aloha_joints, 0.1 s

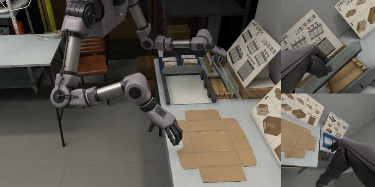R joints -2 40 120 31 -75 19, 468 -407 270, 0 0 -100, 100 0 0, 96, tips 15 -12 123, 26 105 124, 5 106 125, -16 106 122, -40 102 103. L joints 13 11 87 -2 -60 19, 570 377 156, 8 2 -100, -95 -29 -8, 0, tips 15 -43 123, 21 -55 126, 5 -53 124, -11 -51 121, -28 -49 109. Torso joints 612. Base. Camera 685 -1134 1016, -32 74 -59, 93 38 -2
[0.223, 0.185, 1.515, -0.038, -1.042, 0.332, 0.00, 0.015, -0.043, 0.123, 0.021, -0.055, 0.126, 0.005, -0.053, 0.124, -0.011, -0.051, 0.121, -0.028, -0.049, 0.109, -0.037, 0.703, 2.094, 0.546, -1.317, 0.340, 1.00, 0.015, -0.012, 0.123, 0.026, 0.105, 0.124, 0.005, 0.106, 0.125, -0.016, 0.106, 0.122, -0.040, 0.102, 0.103, 0.612, 0.000, 0.000, 0.000]

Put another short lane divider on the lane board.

[0.226, 0.185, 1.513, -0.036, -1.045, 0.330, 0.00, 0.022, -0.081, 0.098, 0.019, -0.028, 0.112, 0.005, -0.043, 0.119, -0.011, -0.048, 0.120, -0.028, -0.047, 0.109, -0.037, 0.702, 2.094, 0.544, -1.318, 0.339, 1.00, 0.015, -0.012, 0.123, 0.026, 0.105, 0.124, 0.005, 0.106, 0.125, -0.016, 0.106, 0.122, -0.040, 0.102, 0.103, 0.612, 0.000, 0.000, 0.000]
